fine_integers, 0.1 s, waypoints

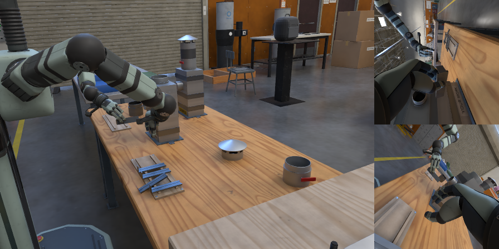R 444 -229 133, -3 30 -95, 4 95 30, 32, tips 12 17 104, 20 62 105, 5 61 105, -8 34 56. L 391 31 110, 62 -24 -75, -2 95 -32, 1, tips 13 -32 104, 20 -45 105, 6 -46 105, -8 -35 47. Base. Camera 167 -1201 521, 38 86 -34, 91 -42 -4
44370,-22881,13285,-549,-30717,-4763,3215,1226,1675,10431,1956,6168,10494,503,6131,10530,-847,3360,5551,39140,3110,11005,-1609,24476,-3977,67,1262,-3220,10420,2010,-4527,10488,557,-4568,10508,-839,-3545,4673,0,0,0

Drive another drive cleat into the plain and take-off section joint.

43214,-27377,8788,-34,-31233,-1580,3298,1238,1592,10412,1952,6174,10492,596,6124,10523,-850,3384,5526,41490,7887,7355,-1097,24428,-1379,0,1357,-4286,10000,1899,-4062,10316,508,-4094,10284,-836,-3502,4707,7,-19,3
